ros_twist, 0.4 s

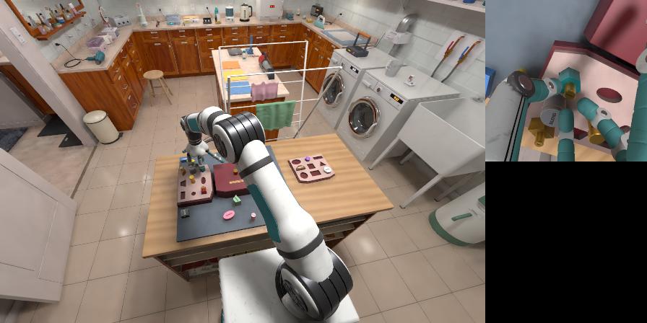R 670 269 114, 0 2 -100, -89 47 1, 25, tips 0 -21 147, 110 -36 132, 12 16 147, -12 17 146, -110 -36 132. Base. Camera 20 174 839, 64 -13 -76, -19 -98 0

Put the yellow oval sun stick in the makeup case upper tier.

twist: {linear: {x: 0.114, y: 0.088, z: 0.048}, angular: {x: -0.03, y: 0.00, z: 0.72}}
gripper: {position: 0.030}
thumb: {thumb_x: 0.000, thumb_y: 0.000, thumb_z: 0.000}
index: {index_x: 0.000, index_y: 0.000, index_z: 0.000}
middle: {middle_x: 0.000, middle_y: 0.000, middle_z: 0.000}
ring: {ring_x: 0.000, ring_y: 0.000, ring_z: 0.000}
little: {little_x: -0.002, little_y: 0.000, little_z: -0.003}
cmd_vel: {linear: {x: 0.000, y: 0.000}, angular: {z: 0.000}}
